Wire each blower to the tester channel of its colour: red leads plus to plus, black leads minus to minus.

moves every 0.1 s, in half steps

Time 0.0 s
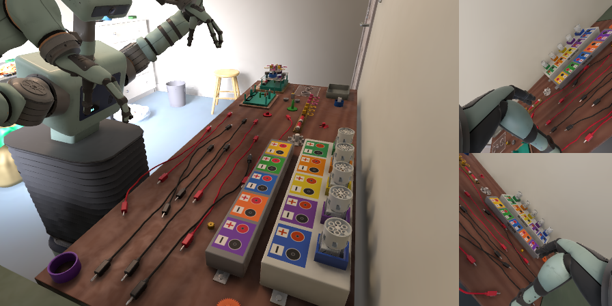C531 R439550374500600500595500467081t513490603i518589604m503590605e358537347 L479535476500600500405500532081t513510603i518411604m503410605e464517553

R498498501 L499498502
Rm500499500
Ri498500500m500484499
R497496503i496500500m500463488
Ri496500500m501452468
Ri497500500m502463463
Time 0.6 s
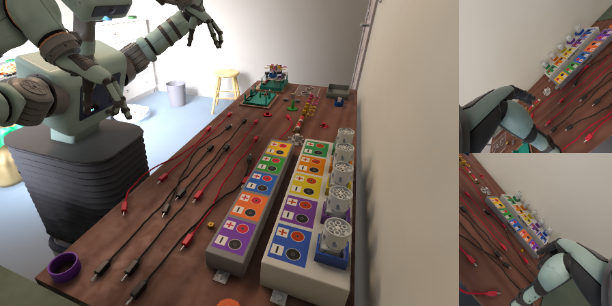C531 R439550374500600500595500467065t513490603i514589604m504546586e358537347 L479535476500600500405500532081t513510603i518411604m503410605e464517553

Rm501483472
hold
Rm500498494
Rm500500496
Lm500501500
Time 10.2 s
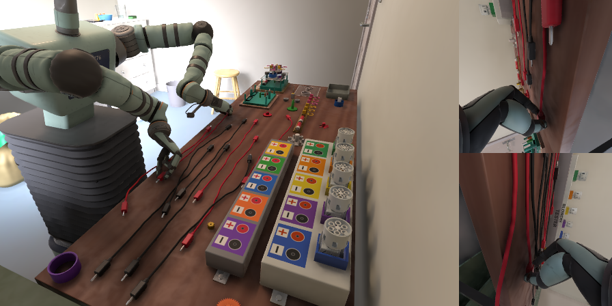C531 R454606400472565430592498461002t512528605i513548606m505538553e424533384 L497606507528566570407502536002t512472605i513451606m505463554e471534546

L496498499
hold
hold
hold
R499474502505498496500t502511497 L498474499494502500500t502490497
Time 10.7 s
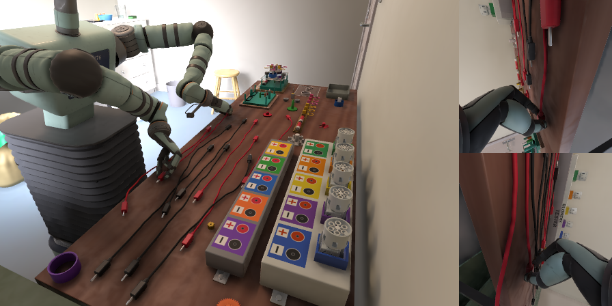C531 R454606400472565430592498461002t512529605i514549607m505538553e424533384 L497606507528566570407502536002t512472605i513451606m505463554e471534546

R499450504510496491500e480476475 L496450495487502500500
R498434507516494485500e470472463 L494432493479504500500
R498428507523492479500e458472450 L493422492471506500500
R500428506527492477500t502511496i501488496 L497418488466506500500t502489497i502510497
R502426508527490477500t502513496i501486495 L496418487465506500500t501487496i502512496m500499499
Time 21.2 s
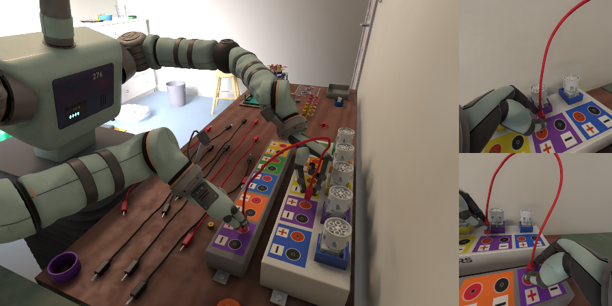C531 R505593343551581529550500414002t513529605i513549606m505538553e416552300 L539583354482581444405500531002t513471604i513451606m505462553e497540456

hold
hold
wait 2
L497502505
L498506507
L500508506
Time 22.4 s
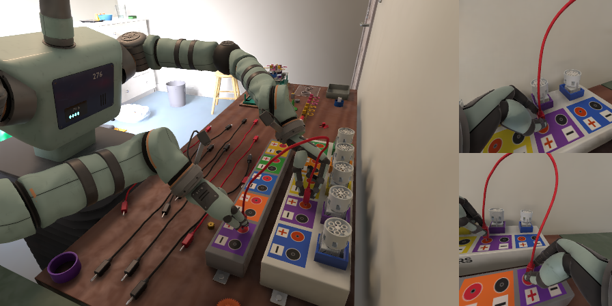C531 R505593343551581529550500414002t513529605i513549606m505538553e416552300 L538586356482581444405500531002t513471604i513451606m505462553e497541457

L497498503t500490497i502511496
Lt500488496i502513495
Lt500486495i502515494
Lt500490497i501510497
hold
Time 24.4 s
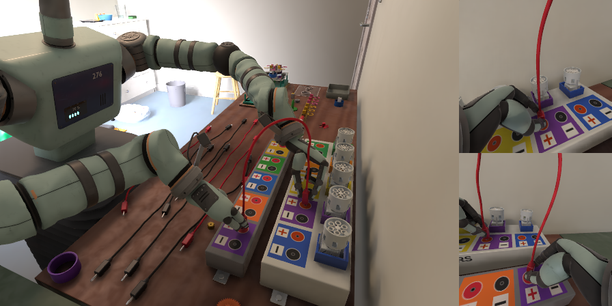C531 R505594343551581529550499414001t513531604i513549607m505538553e416553301 L538588356482581444405500531001t512470604i515451606m505462553e497542457

R499516502t503527487i506471485 L498516501t504475489i503525488
R499518502t503530484i506468482 L496520501t504472486i506528485
R499516502t504532482i507465480 L496518501t504470484i505532482
R499516502t505535479i508463476 Lt504468482i506535479
Re505502503 Lt504468481i507537477
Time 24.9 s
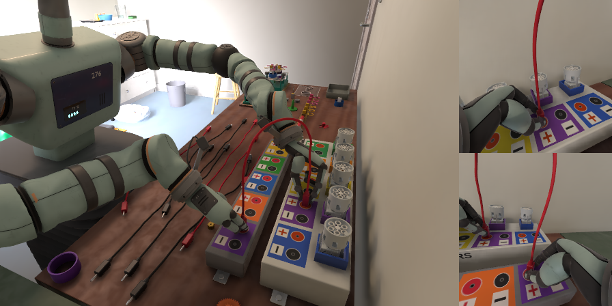C531 R504596343552580529550499414000t514532604i514549607m505538553e416555301 L538589356482581444405501531000t514468603i514450606m505462553e497544457

hold
Rt504533480i508462475
hold
hold
hold
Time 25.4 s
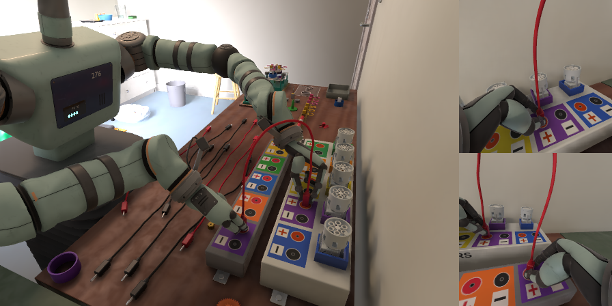C531 R504596343552580529550499414000t515532604i514549607m505538553e416554301 L538590356482581443405501531000t514468603i514450606m505462553e497544457

hold
hold
R499506502t501522490i504475488 L498506501t502480491i504525489
R499500502t500504499i500495499 L496500501t500496499i500505499
R499498502t500499500i500501500 L496498501t500501500i500499500
R496492501t500499500i500501500 L497494503t500501500i501499500
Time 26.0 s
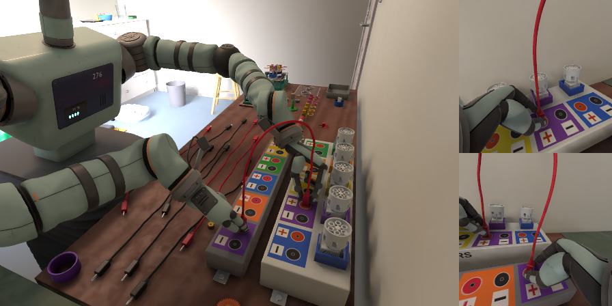C531 R504596343551581529550499414002t514530604i513552607m505538553e416554301 L538590356482581444405500531002t514469604i513448607m505462553e497543457

R481470493t500498499i500501499 L498476515t500502499i500499499e503482510
R467446487501502502500t500498499i500501499 L500454529t500502499i500498499
R454430485500500506500t500493500i500507499m500499502 L498434542499500498500t500505500i499496499m500501502
R451424483498496515500t499494500i499506499m500499503 L494426550498500494500i499497499m500501503
R459430487490492524500t499495501i499504500m500499506 L489426547507498488500t499503501i499499499m500501506
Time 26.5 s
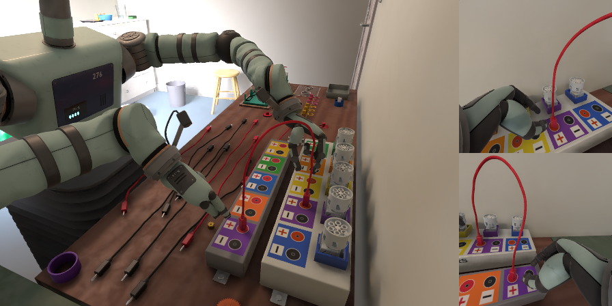C531 R494580339544585529552502414011t514524604i513557606m505537555e409543296 L538575365485582444405504531008t513474603i513444606m505463555e499535467

R466440491483490528500i499500500m500500504 L484428544516496485500t499502501m500500503
R469446493482486530500i500499500m500500502 L477430542522494483500i500502500m500502504
R469448495482486532500t499500500m500500502 L470430540523494481500m500501504e488434516
R467446495482486530500 L467436545526492482500
R465444496479484529500 L463446553526492484500
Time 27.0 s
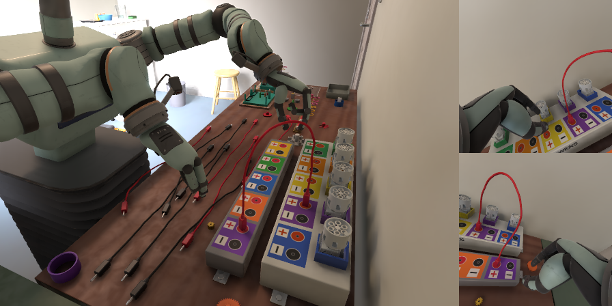C531 R485566337516597517561504421012t513522604i513557606m505537559e408528297 L532558378503592462405514526008t513476604i513446605m505464561e497518474

R463446494479482527500m500500502 L462464563528492488500
R460446491476482524500 L463478572531490491500m500499501
R454454485475482522500m500500502 L463496573531490493500
R450464479475482522500m500500502 L465510573532490495500m500499501
R451486469473484523500 L469522570532490497500
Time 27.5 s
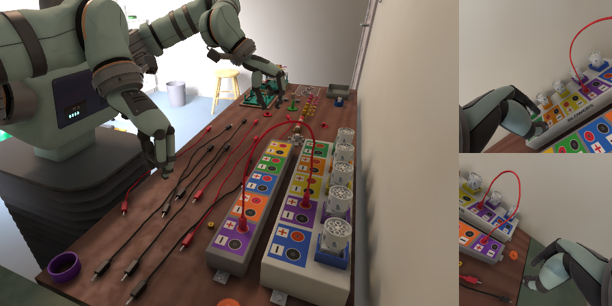C531 R472555331493600495573501432011t513523604i513557606m505536562e404518298 L522556397513598488404516522008t513476604i513446605m505463562e492507482

R458512463473484521500 L471530565533490499500
R466536462472482519500 L474538560534490500500
R474554468472482517500 L479546554532490503500
R481564477471482515500 L481554547532492503500
R485568484470484513500 L483562542534492502500
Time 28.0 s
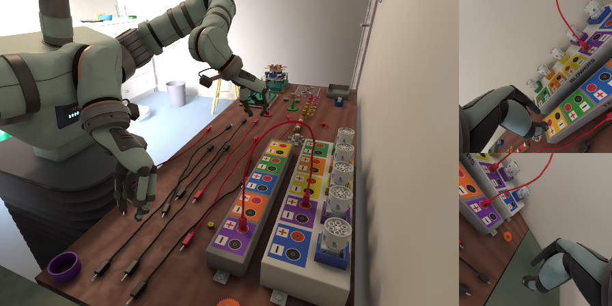C531 R464568321481592466584498445011t513523604i513557606m505536562e400522295 L516569413513597519402509518009t513476604i513446605m505463562e491505482

R488570489469484514500 L485568534534492502500
R492572494469484515500 L487570527532494503500
R493572498469484515500 L491572519532494503500
R496572499469486515500 L492574515532494501500
R496574501469486515500 L493574511529496500500
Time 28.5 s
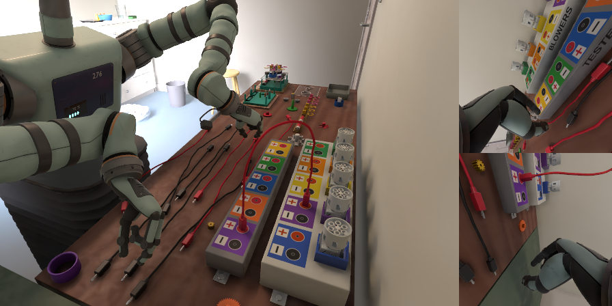C531 R462588319475574438591496459011t513523604i513557606m505536562e409533297 L514589420509587548401503514009t513476604i513446605m505463562e494510468

R496572501471488515500 L495572506523498499500
R497562503482492510500 L497560503512498499500
R497548503 L497542503504500499500
R497526503 L497520503
hold
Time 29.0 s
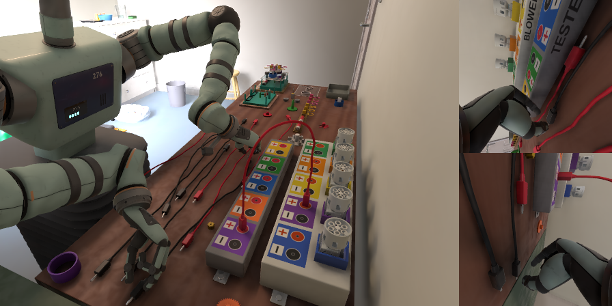C531 R462601318474565429593497464011t513523604i513557606m505536562e415543299 L514601421509583556401502513009t513476604i513446605m505463562e495518458

hold
hold
hold
hold
R498512507500512500500 L498514501500502500500
R498526509500522500500e540508523 L498528501500504500500
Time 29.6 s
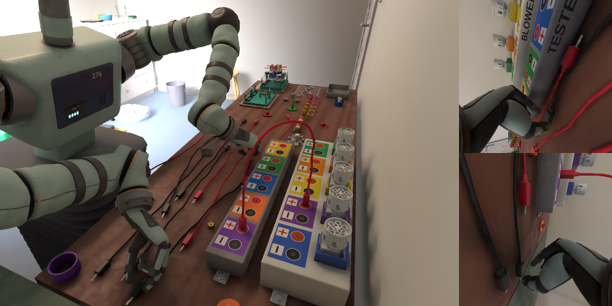C531 R462604319470566431591498459011t513523604i513557606m505536562e417544300 L513603420510583555401502514009t513476604i513446605m505463562e495520458

R500526506500516500500e535504521 L498528501
R499518504500506500500e518504511 L499520502
R497508503
L496500501
hold
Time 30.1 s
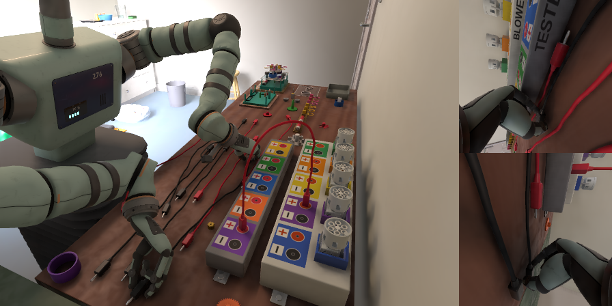C531 R462607319467566432589497454011t512523604i513557606m505536562e421544303 L513607420510583555401502515008t512475604i513446605m505463562e496523457

hold
Rt501502501i500496500 Lt501498500i500503500
R499496502t501504501i500494500 L498498501t501496500i500505500
Ri500493499
Rt501507500i501493500 Lt501496500i501507499
Rt501507499i501494500 Lt501496500i501508499
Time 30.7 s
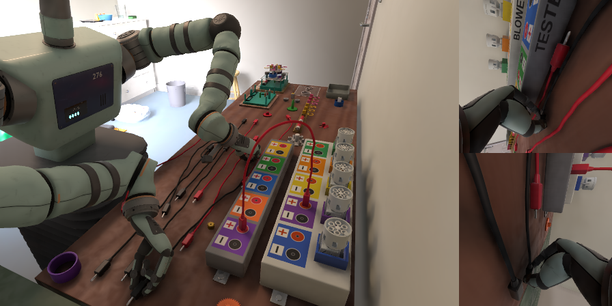C531 R462607319467566432589498454004t512527605i513550606m505536562e421544303 L514607420510583555401502515003t512472604i513449606m505463562e496523457

R498496501t501507499 L497498503t501498500i501505499
R498492501t501505498i501495498 L497494503t501495499i501507498
R498488501t502511497i502490496m500500498 L499490502t501489496i502513495m500500497
R499488502m500500497 L499488502t501486495i502514495
Rt501509497i501492497 Lt501491497i501508497
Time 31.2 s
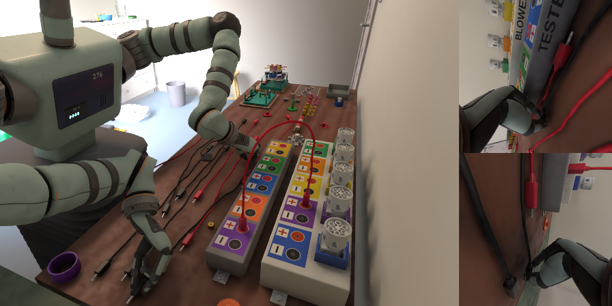C531 R462606319467566432589498454001t512529605i514549606m505537560e421543303 L513606421510583555401502515001t512471604i513451606m505463560e496522457

Rm500500497 L498496501t501494498i501506498m500500497
Rm500500497
Rt501508498 Lm500500497
R499494502 L498496501t501493498i501507498
R503474503501500498500m500500497 L502484499
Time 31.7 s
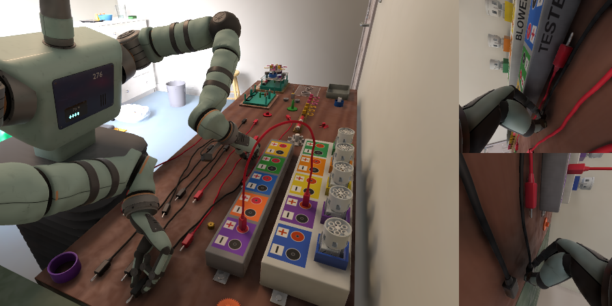C531 R462605319467566432589498454002t512528605i514549605m505537557e421543303 L513605420510583555401502515002t513471604i513451606m505463556e496522457

R509452503505498494500 L503472497498500499500m500500498
R514438504512496486500 L505460494491502498500
R516432504520494477500t501509497m500501498 L506452492487506500500
R515430502524492474500 L508444491483506499500m500500498
R515430502524492474500t501510497i501491497 L508438491479506500500
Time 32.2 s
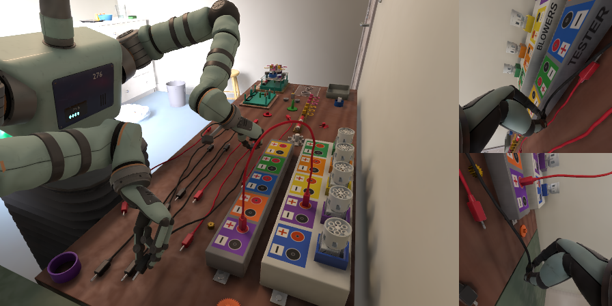C531 R467589320483581443590489458002t512529605i513549605m505538554e412535298 L516594418512588545402504518002t513471604i513451606m505463554e495515464

R516430504523492472500t502511496i502489496m500500499 L507436489477508499500
R516432506523492472500t501509497i501492497 L507438489477508499500
R518434503524492474500 L507438489477506501500
R518434505524490474500 L507438489479506500500
R518434505524492474500 L505438488479506498500
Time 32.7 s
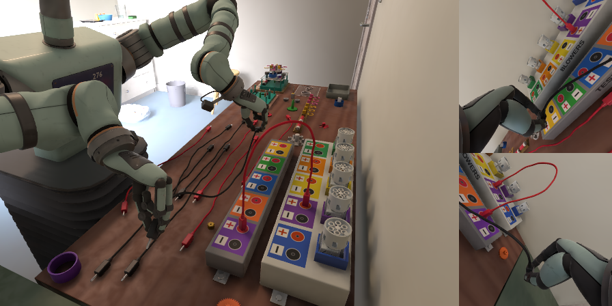C531 R473571321509592463589476461002t512529604i513549605m505538553e397528293 L518577413515596525403510523002t513471604i513451606m505463553e493509477

R521434506524492474500t502510497i502490496 L504438486477506499500
R521436508523492472500t502508498i502491497 L504438486477508499500
R522438510523492472500t502509497 L502440485477508499500
R525440513524492474500t501511497i501489497 L499440484477506501500
R530444516525492472500t501510497i501491497 L499440482479506500500
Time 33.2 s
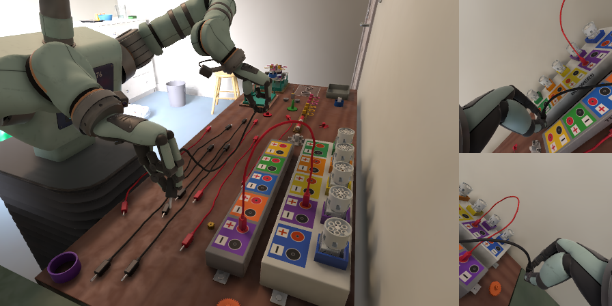C531 R481555325534593486584463460002t512529604i513549605m505538553e388524293 L519561408517599502405515527002t513471604i513451606m505463553e491505486

R535456525525492472500t501511497i501489496 L496444478479508498500
R539472532524492476500t502513496i502487495 L488448474477508499500
R541500534528492490500t502515495i502486494 L478456469477506499500
R542526529532494503500t503517494i503484494 L469468465477506499500
R537546520532494509500t503518493i503483493e534524500 L464490463477508499500
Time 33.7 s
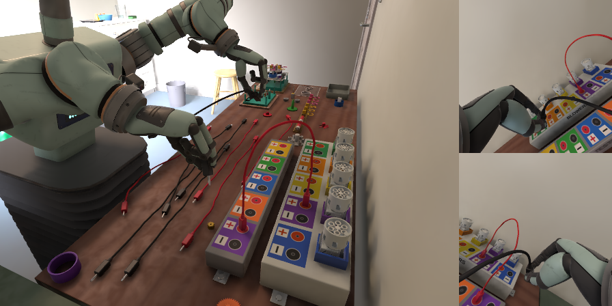C531 R491553332544589510582464456001t512529605i513548605m505538553e393527293 L515550400518597482407522529002t512471604i513451606m505463553e490504489

R529556514533494511500e525526501 L461510461477508501500
R523560508533494513500e519526501 L469528465477506501500
R521560502533492513500 L481540470477506499500
R518564499533492513500 L491550478477508499500
R516566497533494511500 L502554485479508500500
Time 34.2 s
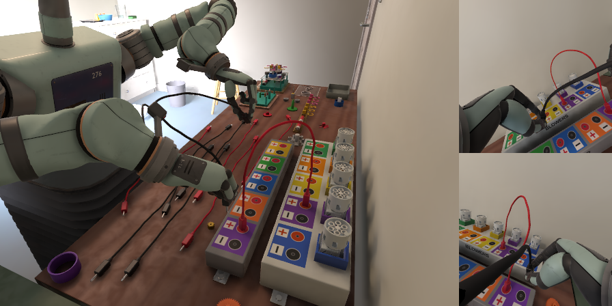C531 R498571335531586540588489454001t512529604i514548605m505538553e397534293 L509559390516591461409529529002t512471604i513451606m505463553e494512486

R516568497526496509500t502512496i502488495 L508550491481506499500t501492498m500499499e516554504
R514570498516498506500t502508498i501492497 L509544495481506499500e511546509
R512562499507498502500 L508534498485504498500e509540510
R508546500 L506522498489502499500e507534504
R502524499 L502512501
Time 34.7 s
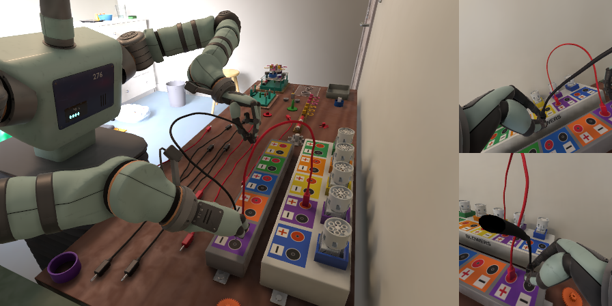C531 R502589334526581553590500456002t512528605i513549605m505538553e401544293 L511571387515584447410534529002t513471604i513450606m505462552e497523488

L501502502
hold
hold
hold
hold
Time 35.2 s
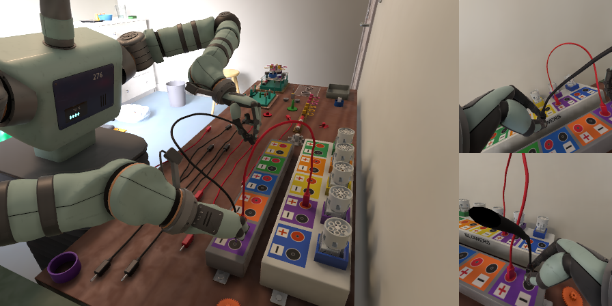C531 R502589334526581553590500456002t512528605i513549605m505538553e401544293 L511571387515584447410534529002t513471604i513450606m505462552e497524488

hold
hold
R497500503
R495504504 L497496497
R497508503 L497492476499502504500
R498508501 L496488451498502509500
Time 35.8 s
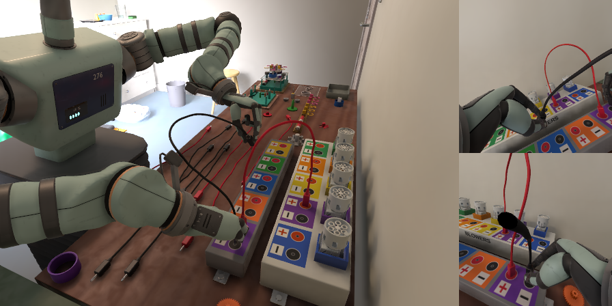C531 R502591334526581553590499456002t512528605i513549605m505538553e401545293 L511570383512584447410532529002t513471604i513450606m505462552e497524486

R498506499 L499484427498500513500
R497504497 L502484410498500515500e502492416
L510484401499502517500t501491497i502509497
R498498501500504500500 L523484401497502518500t501489496i502511496
R497500503501516502500 L547490411497502518500t501487495i502512495
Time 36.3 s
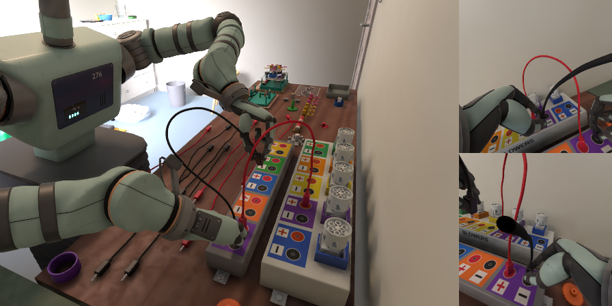C531 R501592333528581552588500453002t513528605i513549605m505538553e400546293 L515567358498584446406517530002t512471604i514451606m505462552e497523465

R497498505501530502500t500511497i502490497 L567496424497502518500t502486495i502514495
R497498505498538501500t500513496i502489496 L582504440497500518500t502484494i502515494
R495498506498540499500t500514495i502487495 L587516455497500518500i503516493
R495496506499540498500t501516495i502485494 L564542470496500516500
R497496505500540500500t502517494i503483493 L535568483496500514500i503518493e489556457
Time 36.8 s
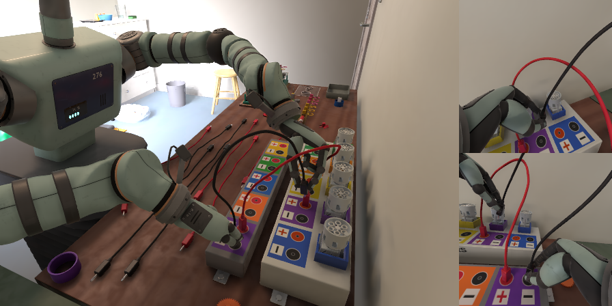C531 R501592333544581539567500426001t512529605i513548605m505538553e402550294 L533574344483582445405501531001t512470604i515451605m505462552e494532447

R497496505500540500500t502515495i503485494 L513570494
R498496507500536500500t501514496i502487495 L502556501
R499496504500522500500t501515495i500485494 L499530504t502486495i502516494
R499496502t502517494i501483493 Lt502491497i502511496
Rt502512496i502488496 Lt502493498i502509497
